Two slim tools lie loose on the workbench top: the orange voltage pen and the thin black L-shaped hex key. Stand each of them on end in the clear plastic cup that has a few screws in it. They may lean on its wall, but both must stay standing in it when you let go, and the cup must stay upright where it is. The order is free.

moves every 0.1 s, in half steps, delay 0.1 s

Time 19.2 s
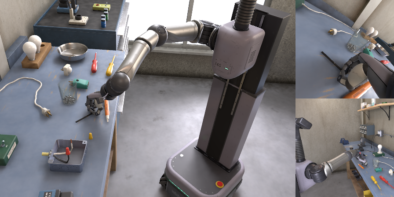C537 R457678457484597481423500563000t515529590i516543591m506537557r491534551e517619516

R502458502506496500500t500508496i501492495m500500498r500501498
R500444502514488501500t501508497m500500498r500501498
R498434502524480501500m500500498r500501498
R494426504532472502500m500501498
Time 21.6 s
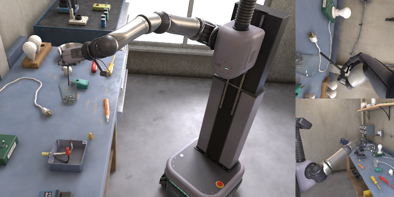C537 R432634474455568558413481454000t515530590i516542592m506538552r491536547e518606519

R475492518538466504500
R479494515536470502500
R485496513530474502500
R490496509522482501500
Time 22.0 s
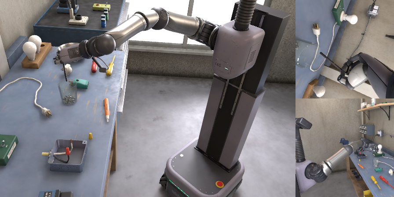C537 R427633477442554561424492435000t515530590i516542592m506538552r491536547e517604524

hold
hold
R504498500502498500500
hold
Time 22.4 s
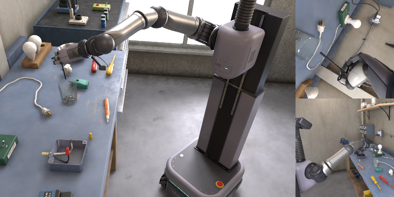C537 R425632478437548561429498429000t515530590i516542592m506538552r491536547e516603526

hold
Rt501509496i502490492
R504500500
R512522503
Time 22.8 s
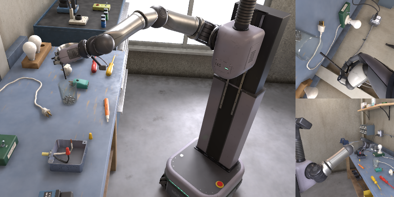C537 R425632478437548561430499429000t515530590i516542592m506538552r491536547e516603526

R520550505
R526576506
R526588506
R524584505
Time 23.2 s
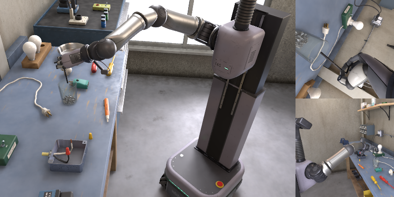C537 R427639479437547561430499429000t515530590i516542592m506538552r491536547e515603528

R520574505e490520507
R516554503e492518504
R512538503
R508520502
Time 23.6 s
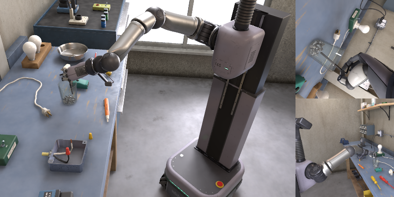C537 R430652479437548561430499429000t515530590i516542592m506538552r491536547e513606529

hold
hold
R504498500
hold
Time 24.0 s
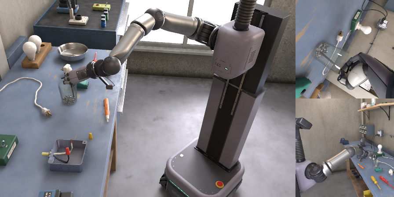C537 R431655480437548561430499429000t515530590i516542592m506538552r491536547e513607529

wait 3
R504496500
hold
hold
Rt501504498i501494496
R502498500t500501500i500499500
Rt500498500i500501500
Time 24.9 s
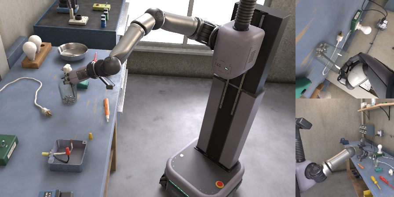C537 R431655480437548561430499429000t515530590i517542592m506538552r491536547e513607529

Rt500497500i499503500
R504498500t500495500i499504500
Rt500492500i499512500m500499502r500499502
Rt499487501i498518500m500499506r500498505
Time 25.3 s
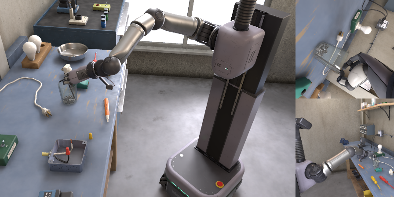C537 R431655480437548561430499429003t515526591i516545592m506538552r491536547e513607529

Rt499490500m500498506r500498505
Rt499495499m500499506r500498505
Rt499500499i499503499m500500505r500499504
Rt500501500r500500503
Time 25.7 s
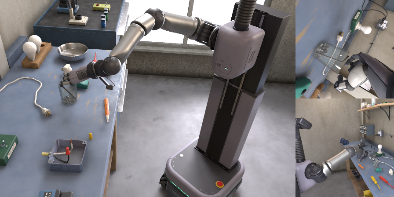C537 R431655480437548561430499429021t514516591i514562592m506536558r491534552e513607529

hold
Rr500500501
hold
R506496496
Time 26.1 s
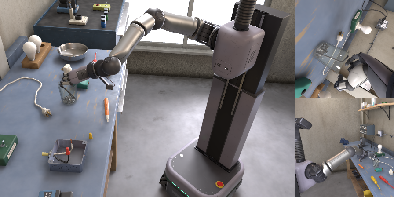C537 R431655480437548561430499429020t514517591i514562591m506537562r491534555e513607529

R517496487
R532494472
R551490453
R561486442498502500500
R561480446492506496500
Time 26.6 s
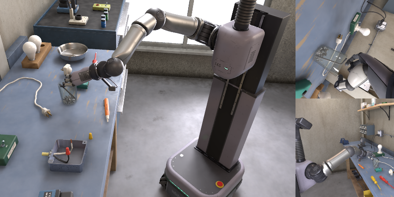C537 R435654476437548561430499429020t514517591i514562591m506537562r491533555e514606527

R556476459483514491500
R558470471473520486500
R565468478467524482500
R574472490463526480500
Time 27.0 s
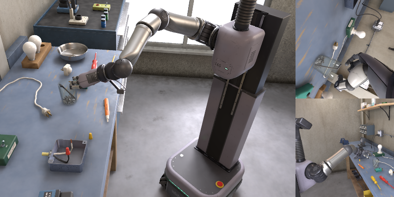C537 R444651468442555561426496433020t514517591i514562591m506537562r491533555e517604523

R576480502461526478500
R575496514461528478500
R569510522461528478500
R562524526461528478500
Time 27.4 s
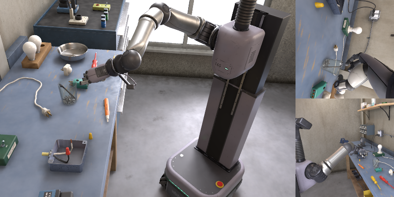C537 R456649468458573554416492446020t514517591i514562591m506537562r491533555e518599526

R552536527463528478500
R539546524463528478500
R529552520463528478500
R519554515461528478500e474526540
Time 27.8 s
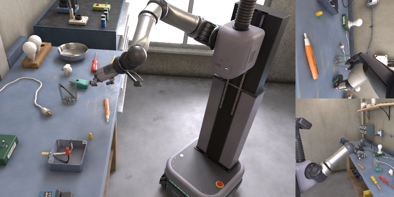C537 R466654471475587542408493461020t514517591i514562591m506537562r491533555e515598534

R515550509463526480500e476530535
R508540506465524482500
R506530504471520486500
hold
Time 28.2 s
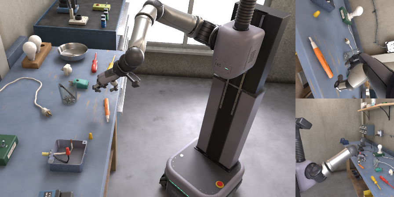C537 R468663473491596525403497477020t514517591i514562591m506537562r491533555e512602539

R502506500492506494500
hold
hold
hold
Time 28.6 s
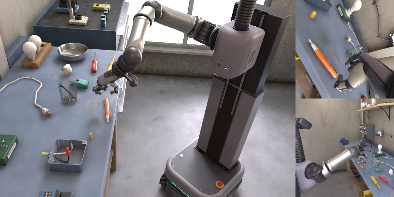C537 R469666473497598517402500482020t514517591i514562591m506537562r491533555e511603541

hold
hold
R502500500
hold
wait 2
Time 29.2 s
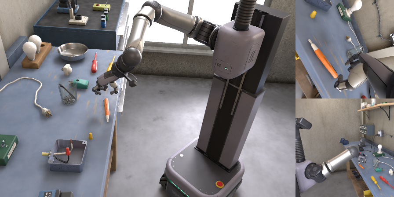C537 R468666473497598517402500482020t514517591i514562591m506537562r491533555e511603541

R504502500
R504522500
R504544500
R502556500
R502556500
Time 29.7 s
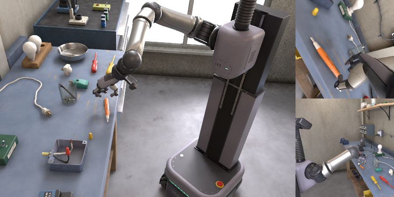C537 R469670473497598517402500482020t514517591i514562591m506537562r491533555e510604541

R502546500
R504534500
R504520500
hold
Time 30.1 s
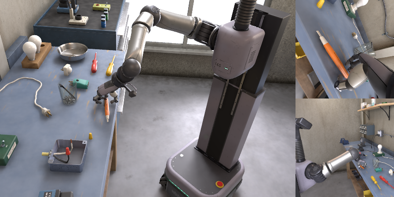C537 R469678473497598518402500482020t514517591i514562591m506537562r491533555e509608539

hold
hold
R502500500t500505500i500496501
hold
Ri500496501
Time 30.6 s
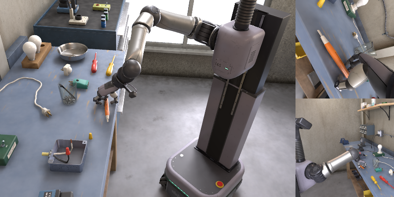C537 R469678473497598517402500482020t514517591i514562591m506537562r491533555e509608539

R504500500500500500500i501495500
Ri501495500
Rt500499500i500495500
R502500500t500496500i500495501
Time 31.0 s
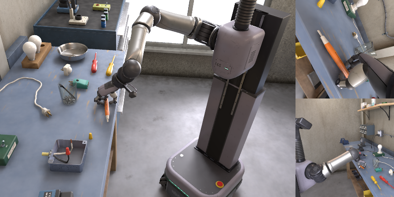C537 R469678473497598517402500482012t514522591i515556591m506537562r491533555e509608539

Ri500496501
Ri501495501
Ri501495500
Ri501495500
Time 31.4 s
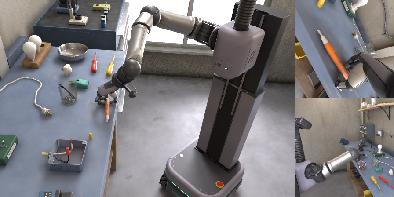C537 R468678473497598517402500482013t514518591i515552592m506537562r491533555e509608539

Ri500495500
Ri500499500
Rt500506498i500497498
R504494500t501511497i502494496m500500497r500500498
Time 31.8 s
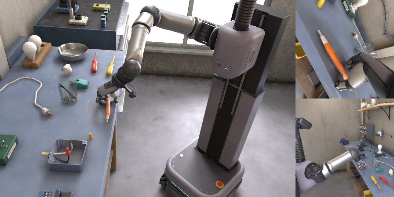C537 R468678473497598517402500482012t514518591i515547591m506537562r491533555e509608539

R504486500t501513496i502490494
R502468500500498502500r500500497
R500448500502496502500t500506497i500490495m500500497
R496428498508490508500t501502498i499493497r500500498
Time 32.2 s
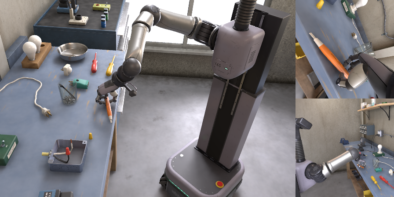C537 R469677473497598517402500482007t514523591i518549591m506537559r491534553e510607540

R490412499519482513500m500500497r500500498
R480400495525474521500i502492496m500500497r500500498
R472398496531470524500r500500498
R462402496532468526500
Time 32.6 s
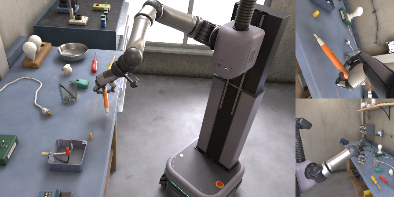C537 R466662473487596526404495472008t515523590i516549592m506537555r491534550e512602540

R456408497534468526500t500503498i501491495m500501498r500501498
R450416497531468524500t500505498i501490495
R446422495531466524500t500506498i502489494
R444430495531466524500t500507497i502488493r500501499
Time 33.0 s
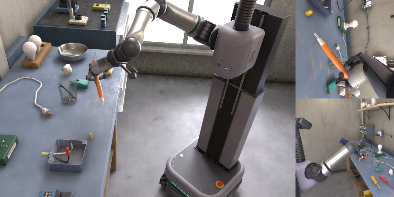C537 R457647473468587538412489453008t515523591i516549592m506538553r491534548e514597538

R442434495534466526500t500508496i501487492r500501499
R442440493532468526500t501509495i497486491
R440446494532468526500t502509495r500501499
R440452496532468526500i503487492
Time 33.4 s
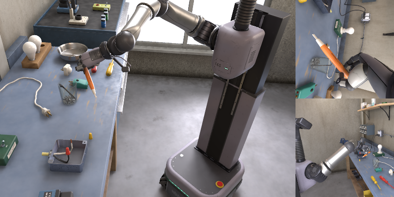C537 R447637472449573545425487436007t514523591i515549592m506538553r491535547e516595536

R440456496532466526500
R442460495532466526500
R442466495532466526500
R444470495532466526500
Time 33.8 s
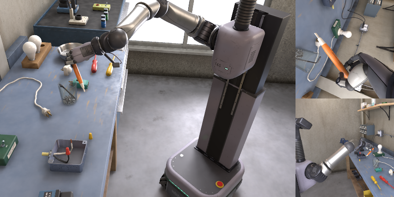C537 R436629471431556546440491421007t515523591i515549592m506538553r491536547e516596535

R446474497532468526500
R448478497531468524500
R450482497533468524500e498510494
R452484497533466524500e507498486
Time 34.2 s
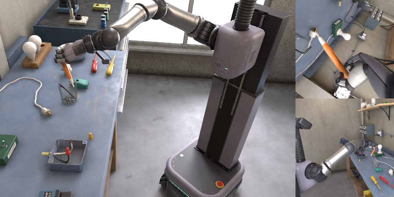C537 R427625470418540541454497411007t515523591i515549592m506538553r491536547e515597534

R456486497532466526500e511492479
R464488498527468524500e511490479
R474492500523474519500t499505497i502490495m500500499e509494483
R484496499517482513500t499502498i502492496e507498488
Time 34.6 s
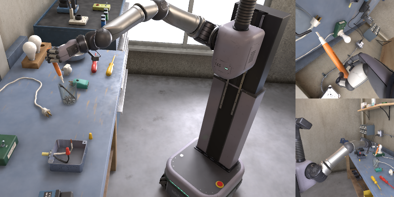C537 R418623469406519529472510404007t515523591i515549592m506538553r491536547e516597532

hold
R500498500504496504500t499502498
R502498500
hold
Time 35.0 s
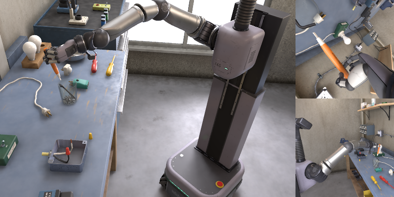C537 R416623469404514524478514404008t514523591i516549592m506538552r491536547e517597530

hold
R515508487
R527522478e511494481
R533546482e511494481
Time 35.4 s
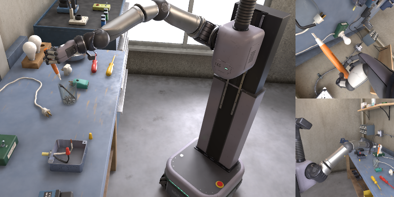C537 R417623468404514524478515404008t514523591i516549592m506538552r491536547e517597530

R534566492e505498490
R530578504
R529580508
R527574510
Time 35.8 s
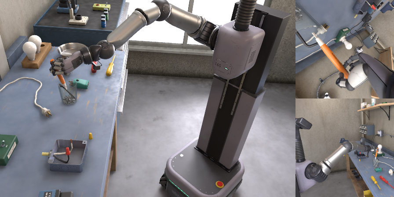C537 R422634467404514525478515404008t514523591i516549592m506538552r491536547e518596528

R525566509
R520554507
R516540505
R510524503
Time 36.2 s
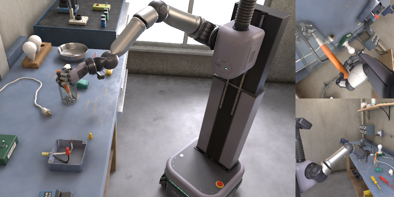C537 R425645468404514524478515404008t514523591i516549592m506538552r491536547e516599530

hold
hold
hold
hold
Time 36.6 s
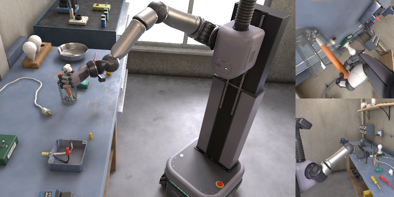C537 R426647469404514524478515404008t514523591i516549592m506538552r491536547e516600530

R502498500t500502499i500493497
R502500500t500501500i500498499
Rt500499500i500501500
Rt500498500i501502500
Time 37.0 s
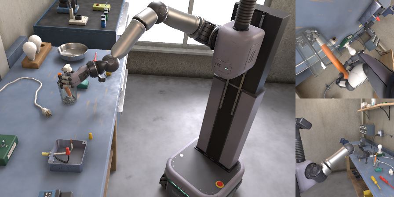C537 R426648469404514524478515404009t514522592i516549593m506538552r491536547e516600530

Rt499496500i500503499
Rt499495500i500504499
Rt499490500i498515499m500499504r500499504
Rt499486505i497521504m500498506
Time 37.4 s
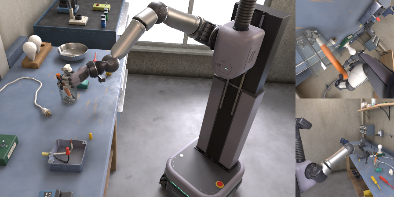C537 R426648469404514524478515404015t513518592i516554592m506538552r491536547e516600530

Rt500484510i498525512m500498506r500500505
Rt500480511i498525511m499500506r500499505
R514492497t501484507m499501505
R532484494r500499503
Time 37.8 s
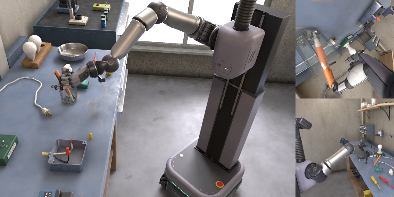C537 R426648469404514524478515404051t513497603i513585604m505536560r491535553e516600530

R555468487t500496500e517462509
R577450481t499498500
R591430477
R597410476
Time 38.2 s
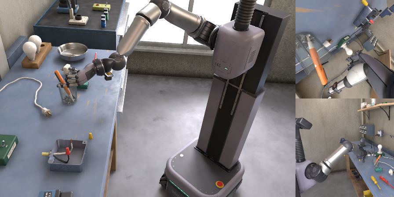C537 R434643467404514524478514404060t513490603i513589604m505537562r491534555e518595531

R591406479
R575412484e549438511
R551434489
R530460492
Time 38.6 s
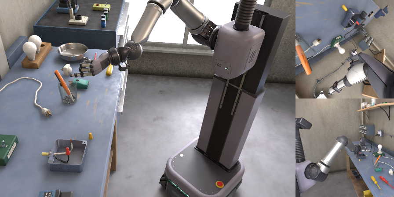C537 R447630464404514524478514404061t512490603i513589604m505537562r491534555e526583532

hold
hold
hold
hold
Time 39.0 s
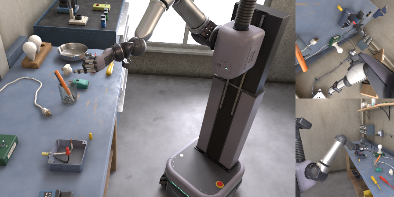C537 R450625463404514524478515404061t512490603i513589604m505537562r491534555e529580533

hold
hold
hold
hold
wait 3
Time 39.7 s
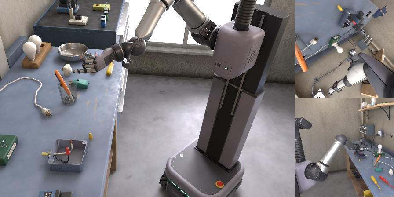C537 R450625463404514524478515404061t512490603i513589604m505537562r491534555e529580533

hold
hold
hold
hold
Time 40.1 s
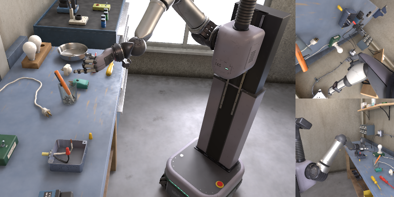C537 R450625463404514524478515404061t512490603i513589604m505537562r491534555e529580533

hold
hold
hold
hold
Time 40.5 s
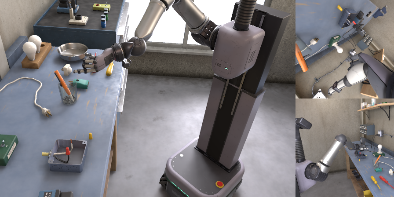C537 R450625463404514524478515404061t512490603i513589604m505537562r491534555e529580533

done
